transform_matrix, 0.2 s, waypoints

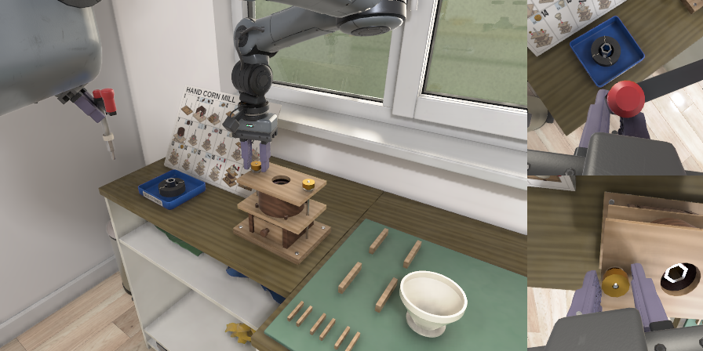R 452 -190 955, 0 0 -100, -6 -100 0, 34. L 453 239 1044, 23 -52 -82, -91 -42 0, 15. Base. Camera -299 -462 1366, 83 28 -49, 30 -95 -3
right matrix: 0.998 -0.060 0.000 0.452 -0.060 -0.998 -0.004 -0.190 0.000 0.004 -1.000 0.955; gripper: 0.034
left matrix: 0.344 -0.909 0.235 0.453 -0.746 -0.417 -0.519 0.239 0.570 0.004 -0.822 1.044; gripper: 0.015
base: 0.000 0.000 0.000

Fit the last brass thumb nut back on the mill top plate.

right matrix: 0.927 0.375 0.001 0.452 0.375 -0.927 -0.004 -0.190 0.000 0.004 -1.000 0.956
left matrix: 0.344 -0.909 0.235 0.453 -0.744 -0.417 -0.522 0.239 0.572 0.005 -0.820 1.045; gripper: 0.000
